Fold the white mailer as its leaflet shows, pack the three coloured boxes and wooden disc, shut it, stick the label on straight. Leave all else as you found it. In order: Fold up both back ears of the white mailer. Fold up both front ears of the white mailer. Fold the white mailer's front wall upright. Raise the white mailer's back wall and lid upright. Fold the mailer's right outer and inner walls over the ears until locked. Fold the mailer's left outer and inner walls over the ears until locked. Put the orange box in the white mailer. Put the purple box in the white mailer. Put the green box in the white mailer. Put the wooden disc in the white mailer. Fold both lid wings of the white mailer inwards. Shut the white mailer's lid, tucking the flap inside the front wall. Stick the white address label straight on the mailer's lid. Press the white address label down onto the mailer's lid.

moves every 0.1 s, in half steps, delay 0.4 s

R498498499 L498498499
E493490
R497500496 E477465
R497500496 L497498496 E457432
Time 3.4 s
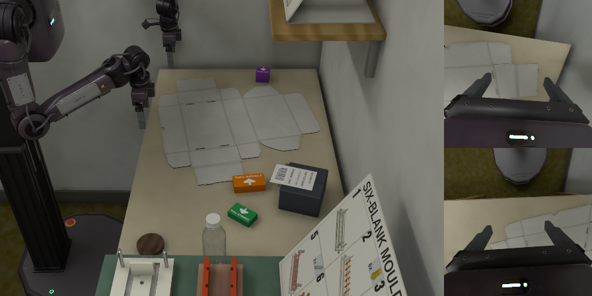C539 R434752598500600500497500600110e359721552 L449756700500600500497500600110e389658732

E440405
E433395
E440406
E458435
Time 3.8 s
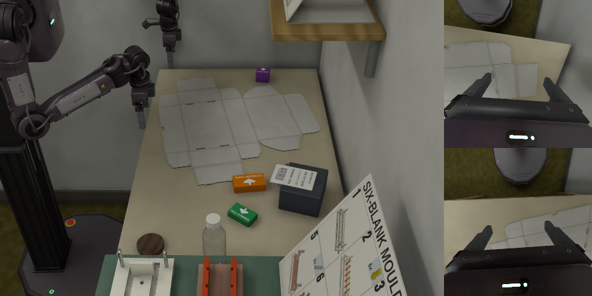C539 R434752598500600500497500600110e359721552 L448756700500600500497500600110e389658732

hold
hold
hold
hold
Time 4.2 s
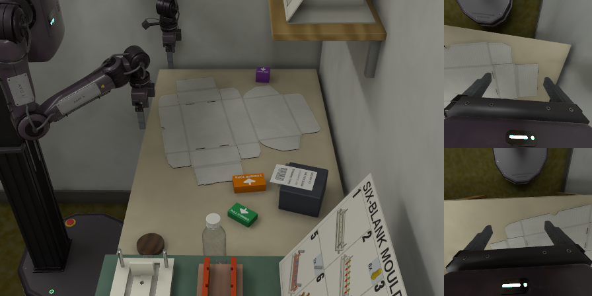C539 R434752598500600500497500600110e359721552 L448756700500600500497500600110e389658732

hold
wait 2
R500498500500498498500
R508496505500494494500
R519492514501486490500
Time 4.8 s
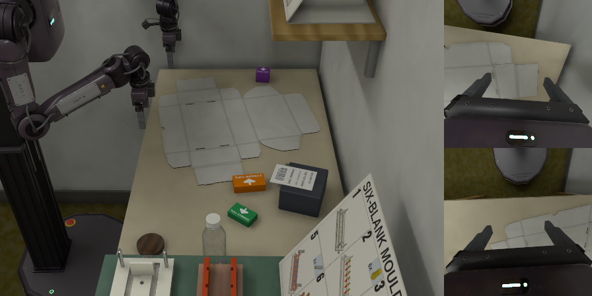C539 R434752598500600500497500600110e359721552 L448756700500600500497500600110e389658732

R530486524499478484500
R541480535500468476500
R549476546500460470500
R554470558499450466500
R555466568495442461500
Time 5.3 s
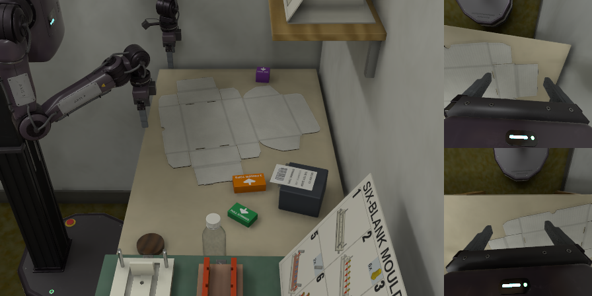C539 R438750601507600500487501599110e362721552 L448756700500600500497500600110e389658732

R550464578493436457500
R544464586491428455500
R533468589489422455500
R521476590483416457500
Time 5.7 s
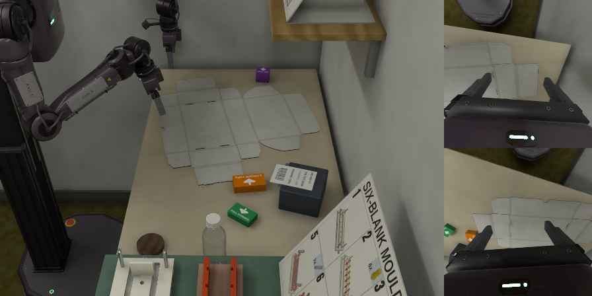C539 R450744614531595505453511588110e373720549 L448756700500600500497500600110e389658732

R506488583479412458500
R492504572475410462500
R484520555473412466500
R479532537470414470500e572442475
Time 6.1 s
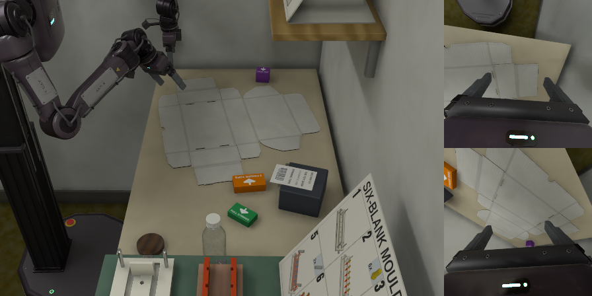C539 R458738634553582522421539547110e390714543 L449756700500600500497500600110e389658732

R481542515466420475500e574432480
R486546495465426481500e569430489
R494548477465432487500e563428493
R504550454463440489500e557424494
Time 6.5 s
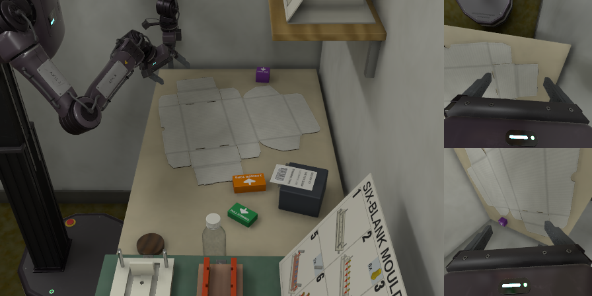C539 R457741646554574540422562489110e406703537 L449756700500600500497500600110e389658732

R513548431460446493500e549422494
R521542411458452497500e542422495
R530532398460460501500e536422497
R537522388462468503500e530424496
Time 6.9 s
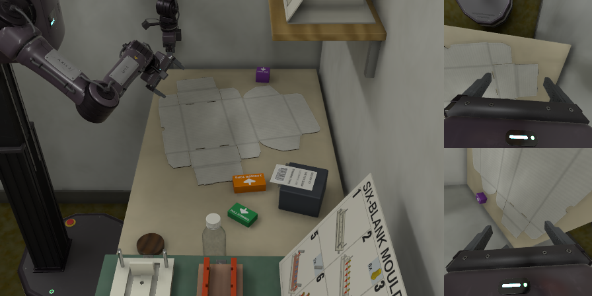C539 R455753642539581544456558432110e420687534 L449756700500600500497500600110e389658732

R539512385464474503500e524430498
R537502384465480505500e518434497
R537492388469486508500e514440501
R534486396471490506500e510446501
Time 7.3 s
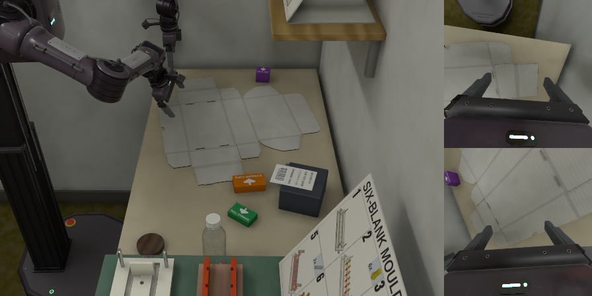C539 R462761621528592528482534407110e428670532 L449756700500600500497500600110e389658732

R529482406476492504500e506452498
R522480421482496505500e504462500
R517482437486498505500e504470504
R512486453490498505500
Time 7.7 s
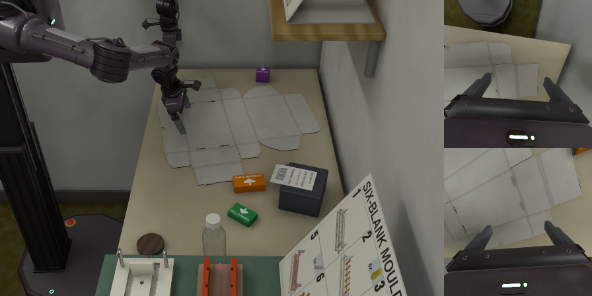C539 R470760599521597511492512401110e431656530 L449756700500600500497500600110e388658733

R504490470494500502500
R501494486496500500500
hold
hold
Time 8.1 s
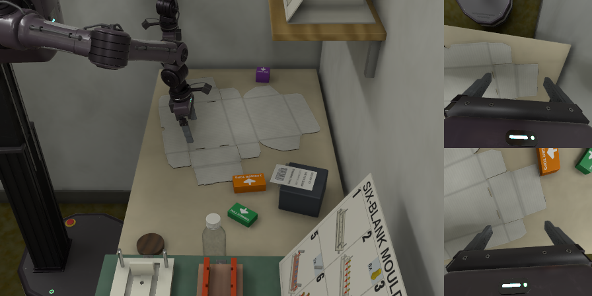C539 R475756583517598498496498400110e431649529 L448756700500600500497500600110e388658733

hold
hold
hold
R496498496
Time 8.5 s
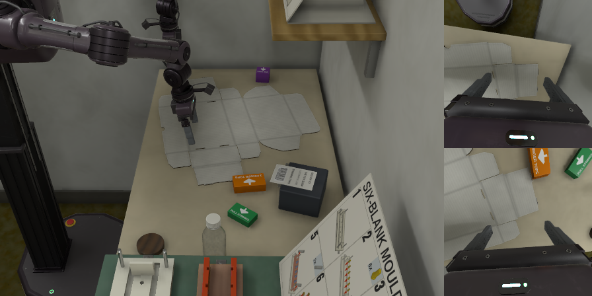C539 R476756581517598496496496400110e431648529 L448756700500600500497500600110e388658733

R494498496
hold
hold
hold
B503498502
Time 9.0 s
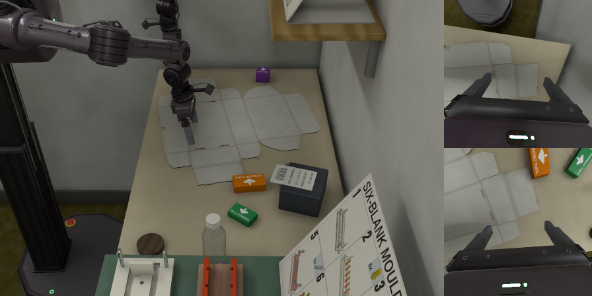C539 R475756581517598496496496400110e431648529 L449756700500600500497500600110e388658733

B509494507
B518488513
B527483519
B534479524
B539476528
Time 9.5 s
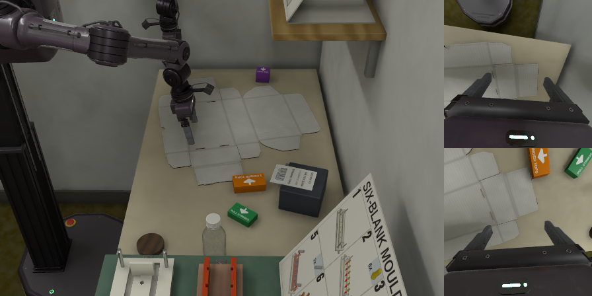C539 R476755581518598496497496400110e433648529 L449756700500600500496500600110e389658732

B542474530
B543473532
B542474531
B539476528
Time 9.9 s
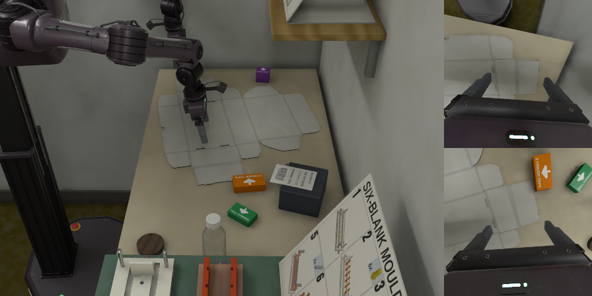C539 R493756582517598497504496400110e453648527 L457756699500600500490500599110e395659726

B533479524
B526483520
B519488514
B510494507
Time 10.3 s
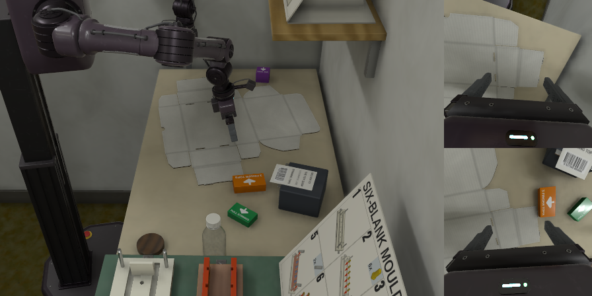C539 R512756586518598499512496401110e479648527 L466756699500600500481500598110e402658721

hold
hold
hold
hold
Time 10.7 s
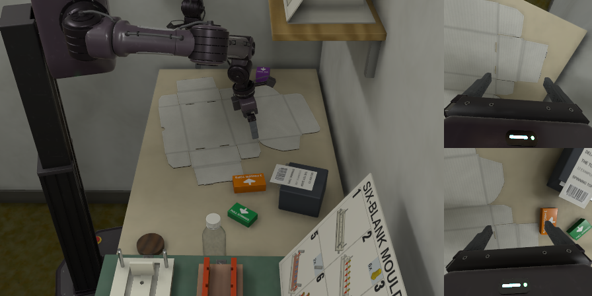C539 R524756588517598500518497402110e492648528 L473756699500600500476500597110e406658718

hold
hold
hold
hold
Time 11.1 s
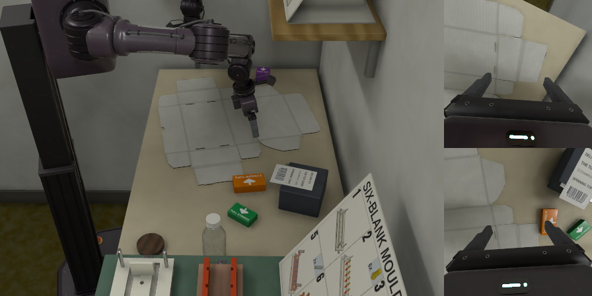C539 R523755589518598500518496402110e491648528 L471756699500600500476500597110e406658718

hold
hold
R499502498 L499502498
R501514498e501518504 L501512496e509516498
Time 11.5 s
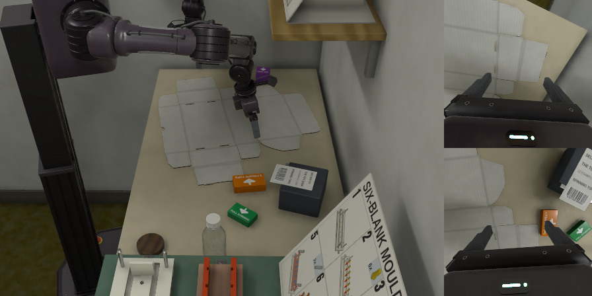C539 R524756589518598500518496402110e492648528 L472756699500600500476500597110e406658718

R499530496e501532504 L499528496e507532498
R499542496e501542504 L499540498e507544498
R499550498e500550506 L498550499e507548496
R496546499e500548506 L497546497e507544496
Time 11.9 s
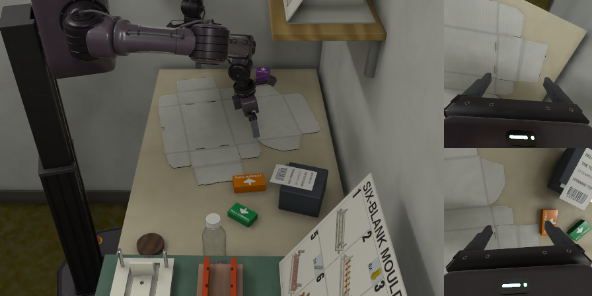C539 R523757589518598500518496402110e492649528 L472758699500600500476500597110e406659718

R498530499e501534504 L499532498e507534498
R497528497e501532504 L499528498e506534500
R497536497e501540504 L497534497e506542500
R499542498e501546504 L497540497e507546498
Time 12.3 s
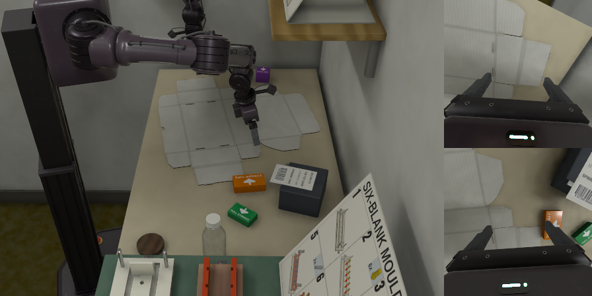C539 R523766588518598499518496402110e492659529 L472767699500600500476500597110e406669718

R501542498e501546504 L501540498e507546498
R499540498e501544504 L501540498e507544498
R499532498e499540502 L499532498e504540499
R499518498e500528500 L497518497e504532499
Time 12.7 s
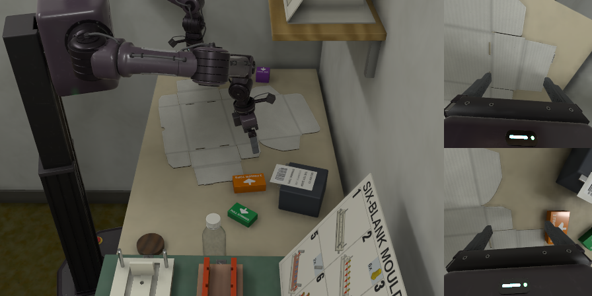C539 R523774589518598500518496402110e492667529 L472775699500600500476500597110e406677718

hold
R497500497
hold
hold
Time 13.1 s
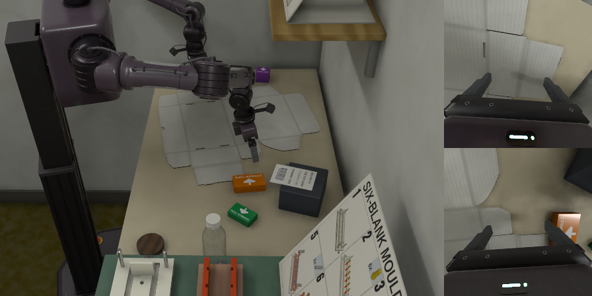C539 R524783589518598500518496402110e492675528 L472783699500600500476500597110e406685718

hold
E501505
L499500498 E503526
E505557
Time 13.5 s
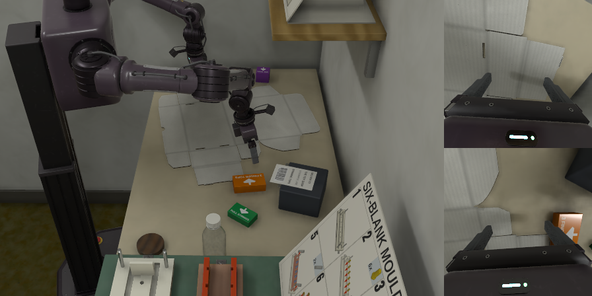C539 R523783589518598500518496402110e492675528 L472783699500600500476500597110e406686718

E508585
E509597
E508589
E506561
R499498497
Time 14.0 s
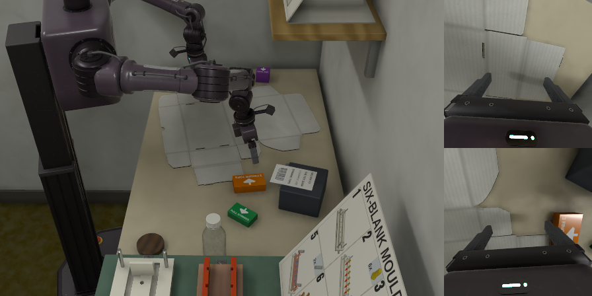C539 R523783589518598500518496402110e492675528 L472783699500600500476500597110e406686718

hold
hold
hold
hold
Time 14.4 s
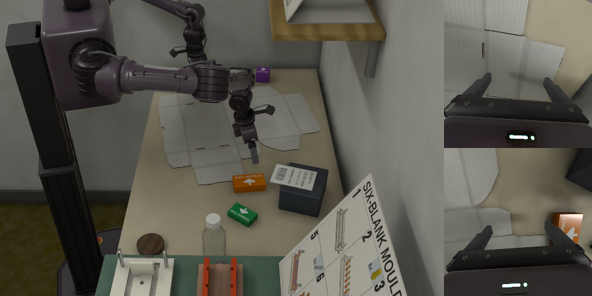C539 R523783589518598500518496402110e492675528 L472784699500600500476500597110e406686718

hold
R497508497500500500460 L528504499502502494460
R496516499500500500460 L558512499503504491460
R498518499500500500460 L571516498501504490460
R499518497 L570514500502504488500
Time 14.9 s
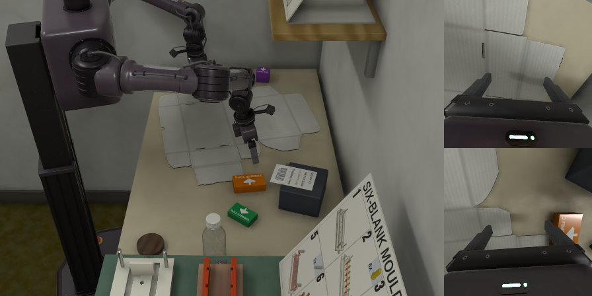C539 R523783589518598500518496402110e492675528 L472784699500600500476500597110e406686718

R497518497500500500460 L568514499503504486460
R494518498500500500460 L566514498504504489460
R496516499502500501460 L566514498504504489460
R498516499502500501460 L562514499502504488460e542508477
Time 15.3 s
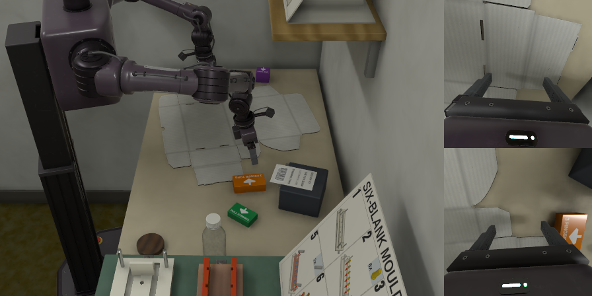C539 R523787589518598499518496402073e492678529 L488787699509600501479501598086e414689715

R499518497501500498460 L537514498503502492460
R496518499501500498460 L513512500501500496464
R497514497500500500465 L498514499
R497516497 L496512499
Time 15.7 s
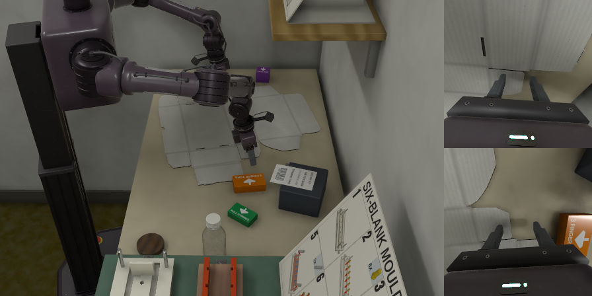C539 R523791589517599500518497402049e492680530 L501791699516599503482500598036e423692711

L496512499
R500518483
hold
hold
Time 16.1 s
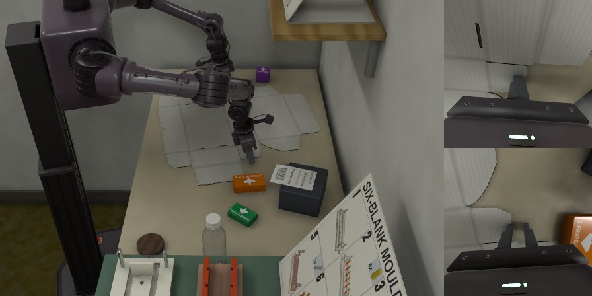C539 R522793591518598502518498402002e491681531 L503793700518598503482501598000e424692709

hold
hold
R502508477 L494512498
R502504477 L496514494
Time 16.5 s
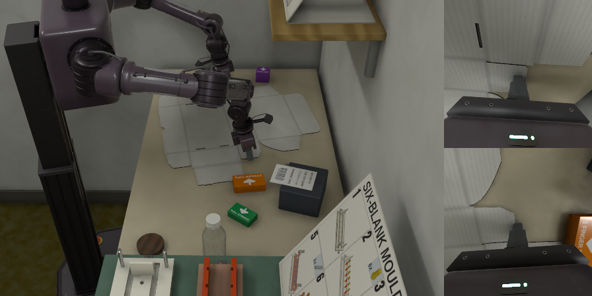C539 R522793591518598503518499402000e491682531 L503793700518598503482501598000e424693709

R501506485
R499508497
R497500514
R496500518
R498494512
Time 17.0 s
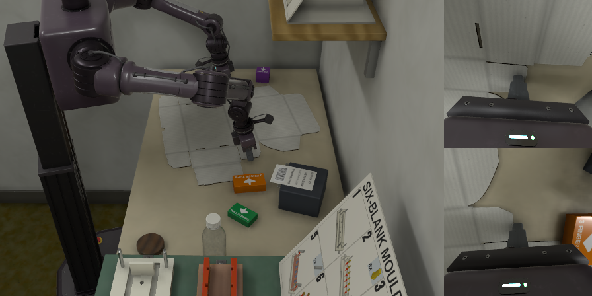C539 R523793589517598500517497402000e491682531 L503793699517598504482500598000e425693709

R497488514
R496474516
R495464520
R493454525508498501500
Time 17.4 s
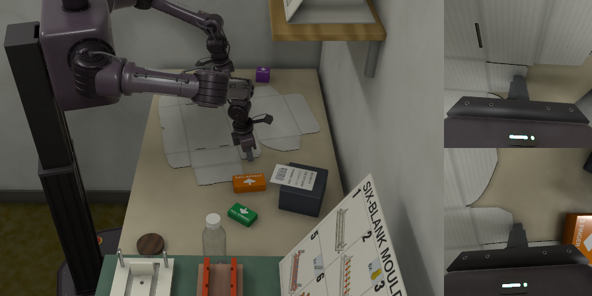C539 R522793590518598499517496402000e491682533 L503793699517598504482499598000e425693709

R493448531512498502500
R491450542514498503500
R489456554516498504500
R486470567516498504500
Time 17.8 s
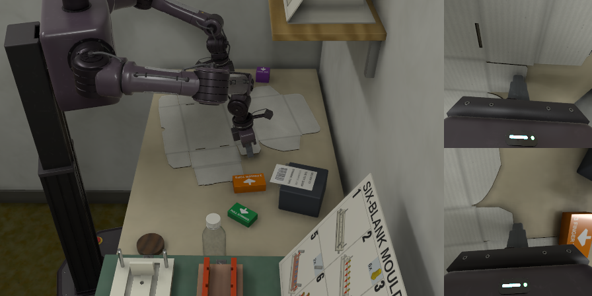C539 R522785592518598500517497402000e492679532 L503793699517598504482499598000e425693709

R485488577512498502500e502502537
R486504576506500500500e501508558
R485512571
R486524563500500500500
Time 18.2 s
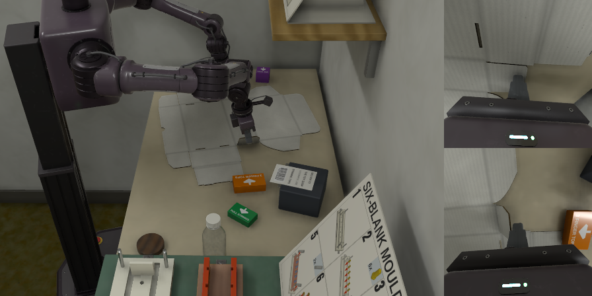C539 R520777604515598510519507402000e492675532 L503793699518598504482499598000e424693709

R489536554498500499500
R491542542494500498500
R494544530492500497500 L495512496
R496540518492500499500 L496500501
